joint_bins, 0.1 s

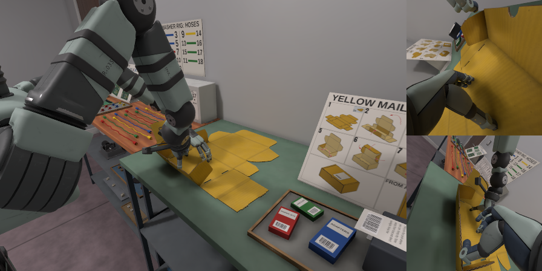R joints 140 -10 4 127 -36 24 -44, 428 -21 937, 11 13 -98, 61 77 18, 31, tips 12 9 91, 13 69 92, 5 37 63, -8 34 55. L joints 111 9 18 78 -21 -25 -74, 555 57 862, 5 -3 -100, -18 98 -4, 81, tips 12 14 101, 17 -89 104, 3 -90 105, -10 -90 102. Torso joints 726. Base. Camera 79 -575 1317, 58 70 -41, 75 -66 -6

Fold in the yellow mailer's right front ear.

122 128 138 129 149 144 146 98 128 128 128 128 128 128 128 128 128 128 128 128 128 128 128 128 128 128 128 241 128 128 128 128 128 128 128 128 128 128 128 128 128 128 128 128
